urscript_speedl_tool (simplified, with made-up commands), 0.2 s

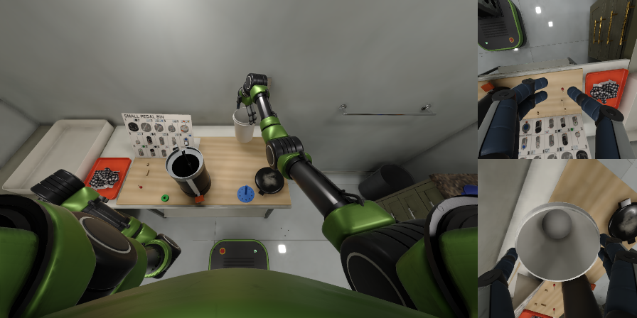R 35 628 687, 1 100 -1, 57 -1 -82, 122, tips 0 -70 146, 12 69 147, -12 69 147. L -559 621 187, -5 100 5, -98 -6 21, 30, tips 0 24 145, 12 -23 146, -12 -23 147. Base. Head 0 58. Camera 1762, 0 85 53, 100 0 0

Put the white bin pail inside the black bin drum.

right: speedl(in_tool([-0.004, 0.001, -0.053, -0.01, 0.00, -0.07]), a=5)
right: rq_move(39)
right: set_thumb([0.000, 0.000, 0.000])
right: set_index([0.000, 0.000, 0.000])
right: set_middle([0.000, 0.000, 0.000])
left: speedl(in_tool([0.000, 0.000, 0.000, 0.00, 0.00, 0.00]), a=5)
left: rq_move(194)
left: set_thumb([0.000, 0.000, 0.000])
left: set_index([0.000, 0.000, 0.000])
left: set_middle([0.000, 0.000, 0.000])
set_base([0.000, 0.000, 0.00])
set_head([0.00, 0.00])
